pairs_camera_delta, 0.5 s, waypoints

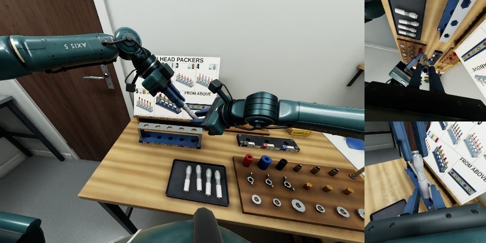R 49 -12 458, -57 6 82, 49 -77 41, 27. L -7 -64 428, 65 65 40, 15 -63 77, 18. Base. Head 8 39. Camera 492, 0 -78 -63

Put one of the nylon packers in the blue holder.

R: position x=+6 y=-1 z=-8 grip=-4 | L: position x=+0 y=+0 z=+0 rotation rx=+0.0 ry=+0.0 rz=-0.1 grip=-9 | base forward=-1 left=+0 turn_left=+0.0 | head pan=-0.6 tilt=+0.0
